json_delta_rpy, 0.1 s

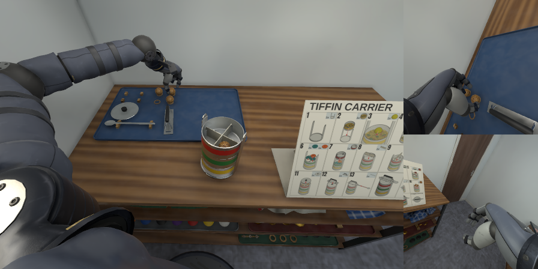R 208 -550 323, 35 -1 -94, 80 -52 30, 26, tips 15 26 124, 24 67 125, 6 67 125, -10 40 66, -21 39 59. L 600 453 126, 1 14 -99, -99 14 0, 24, tips 15 -20 125, 15 -74 126, 6 -44 74, -10 -40 66, -21 -39 60. Head 30 49. Camera 118 39 542, 57 33 -75, 50 -87 0

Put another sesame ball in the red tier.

{"left": {"position": {"x": 7.9, "y": 14.2, "z": -11.1}, "rotation": {"roll": 0.5, "pitch": 0.0, "yaw": 1.7}}}
